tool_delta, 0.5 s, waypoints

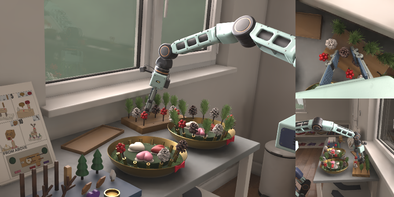R 25 524 1616, -28 96 2, 7 0 100, 44. Base. Camera 596, 2 28 96, 100 -6 0

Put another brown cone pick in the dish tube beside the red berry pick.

R500500500500500500487 B500500500
